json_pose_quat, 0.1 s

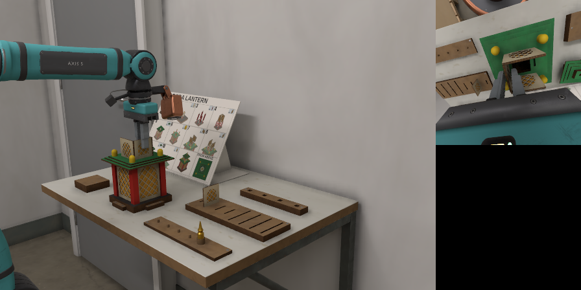R 462 80 187, -1 0 -100, -21 98 0, 15. Camera 22 -1142 502, 48 84 -25, 87 -50 -2
{"arm": {"position": [0.462, 0.080, 0.187], "rotation": [0.003, 0.108, -0.994, 0.002], "gripper": 0.015}}

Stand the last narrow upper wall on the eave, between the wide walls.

{"arm": {"position": [0.462, 0.079, 0.194], "rotation": [0.002, 0.108, -0.994, 0.002]}}
